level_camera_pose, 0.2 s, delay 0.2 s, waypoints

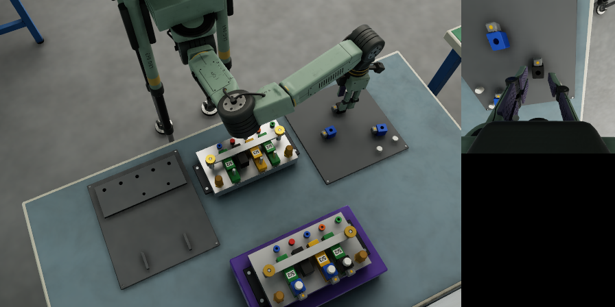R 319 1083 718, 0 100 -1, -23 1 97, 38. Base. Camera 1149, -2 90 44, 100 2 0
R580771429500600499477501597038 B500500500

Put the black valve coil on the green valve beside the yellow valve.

R580773429500600499473501596038
